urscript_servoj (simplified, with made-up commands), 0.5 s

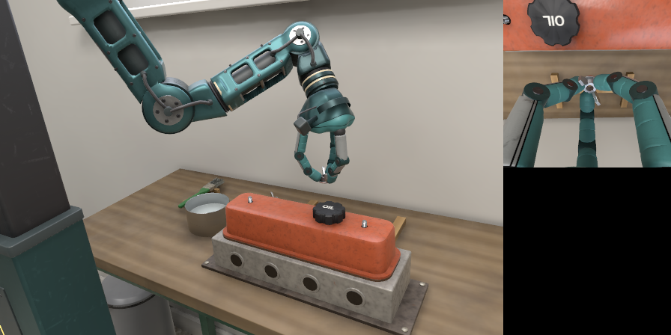R joints 52 17 98 -38 -99 -119, 282 -359 194, 0 1 -100, 56 83 1, 11, tips 0 -12 152, 15 9 152, -11 6 152. Torso joints 828. Base. Camera -377 -603 498, 79 49 -37, 49 -87 -10
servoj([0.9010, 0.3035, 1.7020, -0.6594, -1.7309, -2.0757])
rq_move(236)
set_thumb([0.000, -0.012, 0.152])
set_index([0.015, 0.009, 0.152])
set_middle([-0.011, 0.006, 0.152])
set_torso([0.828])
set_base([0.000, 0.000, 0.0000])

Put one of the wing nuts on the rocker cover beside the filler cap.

servoj([1.1489, 0.4601, 1.5105, -0.6495, -1.7093, -2.0200])
rq_move(255)
set_thumb([0.000, -0.005, 0.150])
set_index([0.006, 0.000, 0.146])
set_middle([-0.001, -0.001, 0.146])
set_base([0.000, 0.000, -0.0003])
